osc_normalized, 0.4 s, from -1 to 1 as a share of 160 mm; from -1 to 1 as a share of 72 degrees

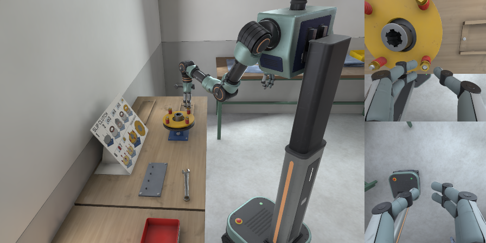R 362 -323 1039, 0 0 -100, 0 -100 0, 22, tips 0 -20 145, 12 19 146, -12 19 147. L 535 211 1016, -6 4 -100, 66 -75 -7, 29, tips 0 24 145, 12 -22 147, -12 -23 146. Base. Camera -561 1053 1699, 70 -51 -50, -60 -80 -4

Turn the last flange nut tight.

[0.000, 0.002, 0.001, 0.000, 0.000, 0.000, 0.65, 0.000, 0.000, 0.000, 0.000, 0.000, 0.000, 0.000, 0.000, 0.000, -0.002, 0.000, -0.078, 0.013, -0.006, 0.196, 0.53, 0.000, 0.000, 0.000, 0.000, 0.000, 0.000, 0.000, 0.000, 0.000, 0.000, 0.000, 0.000]
